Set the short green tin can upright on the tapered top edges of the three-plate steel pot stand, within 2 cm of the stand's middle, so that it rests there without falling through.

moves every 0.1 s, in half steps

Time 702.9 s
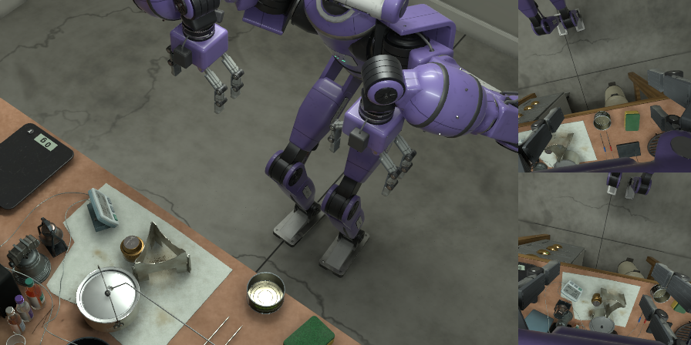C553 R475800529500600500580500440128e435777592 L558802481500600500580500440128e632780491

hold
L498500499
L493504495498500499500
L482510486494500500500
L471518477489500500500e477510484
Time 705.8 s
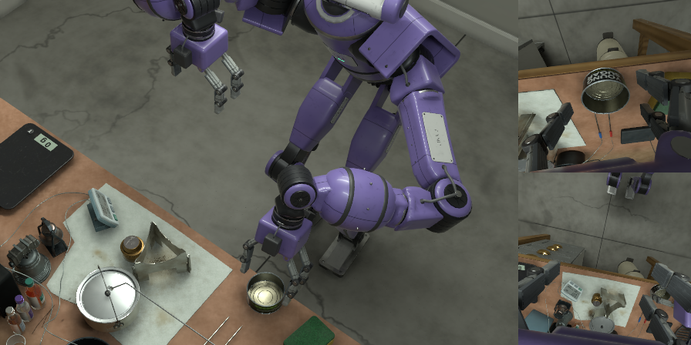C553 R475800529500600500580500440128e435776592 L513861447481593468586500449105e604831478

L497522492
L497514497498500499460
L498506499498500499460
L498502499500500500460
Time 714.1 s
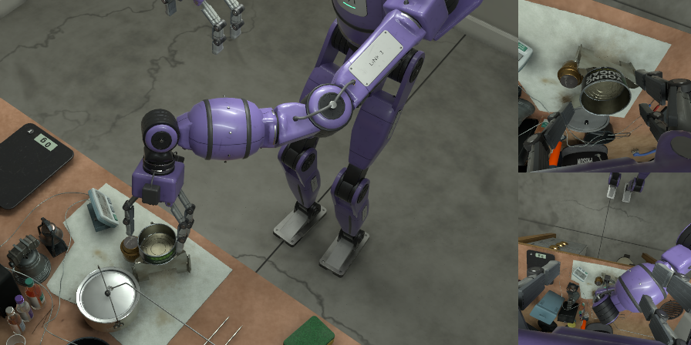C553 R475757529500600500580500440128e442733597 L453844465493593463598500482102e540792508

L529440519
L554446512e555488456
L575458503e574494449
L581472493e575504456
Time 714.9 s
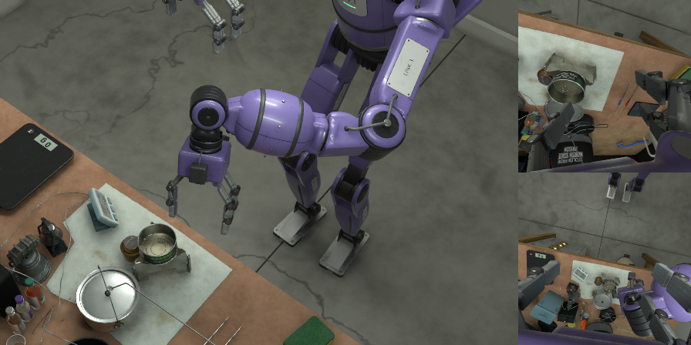C553 R475757529500600500580500440128e442733597 L478828466493592463598500481102e565789492

L507500499
hold
hold
hold
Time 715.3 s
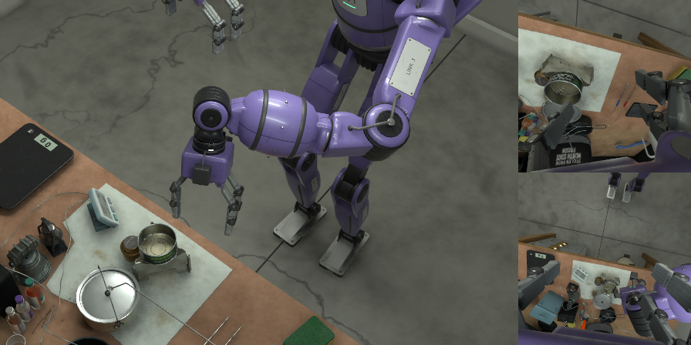C553 R475757529500600500580500440128e442733597 L479828466493593463598500482102e565788492

hold
R500500500
hold
hold
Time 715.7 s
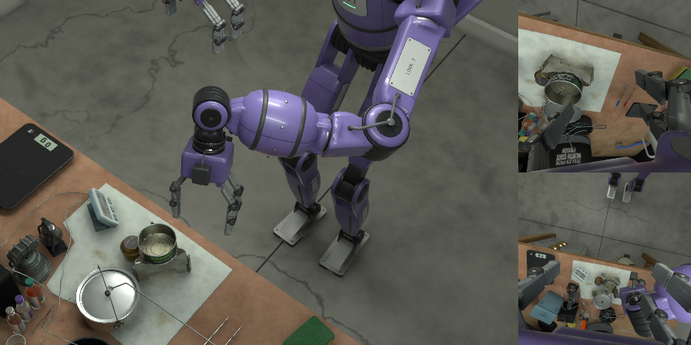C553 R475757529500600500580500440128e442733597 L479828466493593463598500482102e565788492

hold
hold
hold
hold
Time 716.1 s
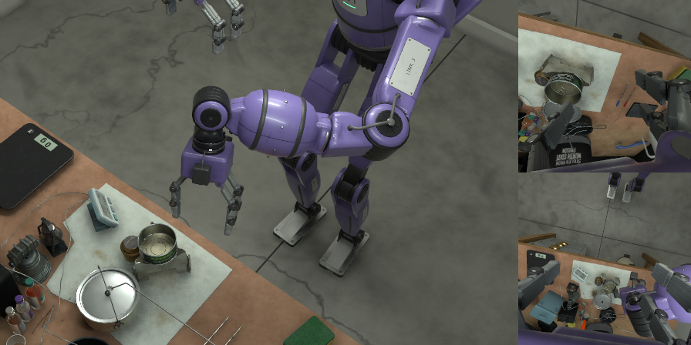C553 R475757529500600500580500440128e442733597 L479828466493593463598500482102e565788492

done
